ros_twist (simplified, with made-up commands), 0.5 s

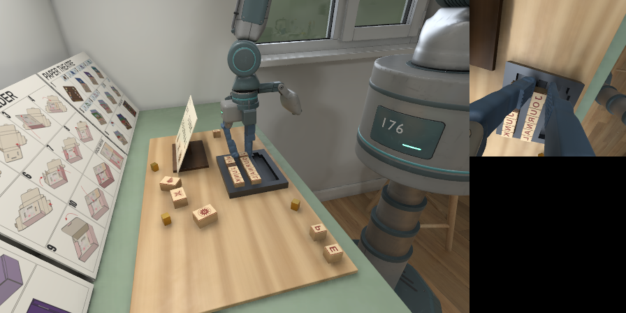R 432 -255 40, 0 1 -100, -95 31 0, 23. Base. Camera 768 242 381, -44 -74 -51, -84 53 -4

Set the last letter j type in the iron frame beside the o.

twist: {linear: {x: -0.005, y: 0.002, z: 0.003}, angular: {x: -0.01, y: -0.01, z: 0.00}}
gripper: {position: 0.038}
cmd_vel: {linear: {x: 0.000, y: 0.000}, angular: {z: 0.000}}
